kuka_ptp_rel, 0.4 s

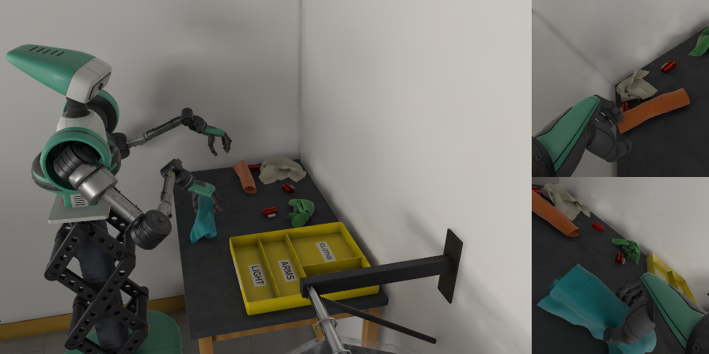R joints 44 25 -75 115 7 -92 79, 407 15 80, 8 1 -100, 100 -3 8, 52, tips 16 1 124, 21 69 126, 4 68 126, -13 64 122, -28 90 109. L joints 5 38 5 114 25 -73 23, 498 376 143, 13 3 -99, -97 -22 -14, 36, tips 15 -21 124, 21 -72 125, 4 -72 125, -13 -72 122, -27 -75 109. Torso joints 345. Base. Camera 329 -1633 1069, 16 87 -47, 98 -19 -3

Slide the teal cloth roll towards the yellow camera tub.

R: PTP_REL {A1 -1.51, A2 11.62, A3 1.56, A4 7.66, A5 0.35, A6 4.71, A7 -0.48}
R: GRIP(37.6)
L: PTP_REL {A1 -0.01, A2 0.02, A3 0.05, A4 0.07, A5 0.04, A6 -0.06, A7 0.00}
L: GRIP(35.6)
